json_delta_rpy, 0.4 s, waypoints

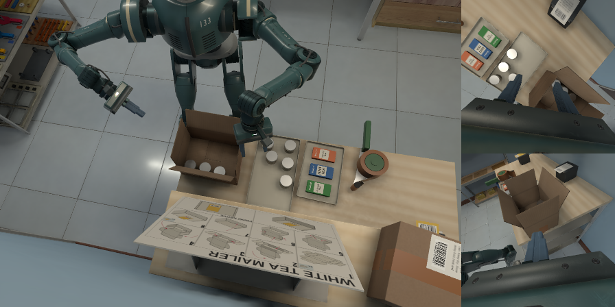R 407 -186 249, 37 72 -59, 89 -45 0, 0. L 576 232 298, 27 3 -96, 25 -97 4, 63. Base. Camera 947 227 1228, -36 -7 -93, -2 100 -7

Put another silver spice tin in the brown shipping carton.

{"right": {"position": {"x": 0.0, "y": -0.2, "z": -0.4}, "grip": 0.03}, "left": {"position": {"x": 22.7, "y": 102.6, "z": -98.6}, "rotation": {"roll": -0.3, "pitch": 4.0, "yaw": 15.7}}, "base": {"forward": 0.0, "left": -0.1, "turn_left": 0.0}}
